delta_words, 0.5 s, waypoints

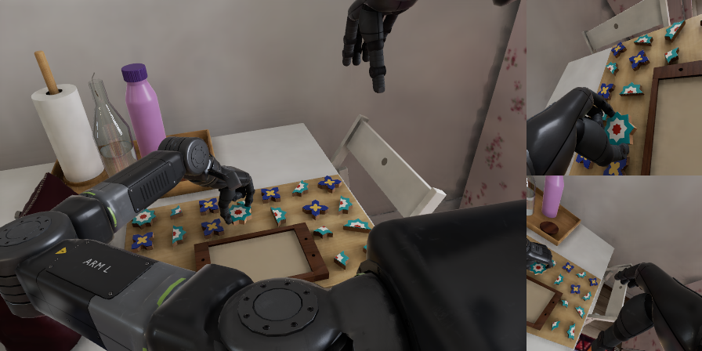R 139 212 570, 0 100 0, -15 0 99, 96, tips 15 -12 123, 21 106 124, 4 106 125, -13 107 122, -28 104 102. L -89 556 666, -1 100 0, -63 0 -78, 29, tips 15 -16 124, 15 -76 125, 6 -44 66, -10 -41 58, -21 -41 53. Base. Camera 621, -3 57 82, 100 6 0

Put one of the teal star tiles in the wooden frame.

R right 0 tipaway 0 L right 9 near 96 ccw 22 close 15t500490499i501510499m500499497r499499499l500498498 B500500500
